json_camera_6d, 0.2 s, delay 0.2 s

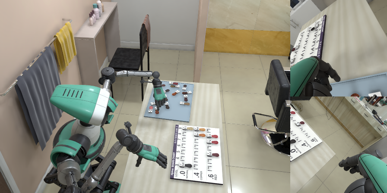R 25 300 1285, 3 79 61, 99 -9 6, 96, tips 15 -12 123, 21 106 124, 4 106 125, -13 107 122, -28 104 102. L 85 71 2007, 3 80 61, -17 -59 79, 30, tips 15 -16 125, 15 -78 126, 6 -43 74, -10 -40 66, -21 -39 60. Base. Camera 2191, -2 -79 -61
{"right": {"position": [0.025, 0.300, 1.285], "rotation": [-0.104, -0.607, 0.788, 0.994, -0.089, 0.062], "gripper": 0.096, "thumb": [0.015, -0.012, 0.123], "index": [0.021, 0.106, 0.124], "middle": [0.004, 0.106, 0.125], "ring": [-0.013, 0.107, 0.122], "little": [-0.028, 0.104, 0.102]}, "left": {"position": [0.085, 0.071, 2.007], "rotation": [-0.984, 0.126, -0.122, -0.174, -0.593, 0.786], "gripper": 0.030, "thumb": [0.015, -0.016, 0.125], "index": [0.015, -0.078, 0.126], "middle": [0.006, -0.043, 0.074], "ring": [-0.010, -0.040, 0.066], "little": [-0.021, -0.039, 0.060]}, "base": [0.000, 0.000, 0.000]}

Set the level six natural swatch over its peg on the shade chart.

{"right": {"position": [0.025, 0.300, 1.285], "rotation": [-0.104, -0.607, 0.788, 0.994, -0.088, 0.063], "gripper": 0.096, "thumb": [0.015, -0.012, 0.123], "index": [0.021, 0.106, 0.124], "middle": [0.004, 0.106, 0.125], "ring": [-0.013, 0.107, 0.122], "little": [-0.028, 0.104, 0.102]}, "left": {"position": [0.063, 0.032, 2.079], "rotation": [-0.975, 0.149, -0.166, -0.222, -0.592, 0.775], "gripper": 0.030, "thumb": [0.015, -0.016, 0.125], "index": [0.015, -0.078, 0.126], "middle": [0.006, -0.044, 0.074], "ring": [-0.010, -0.040, 0.066], "little": [-0.021, -0.040, 0.059]}, "base": [0.000, 0.000, 0.000]}
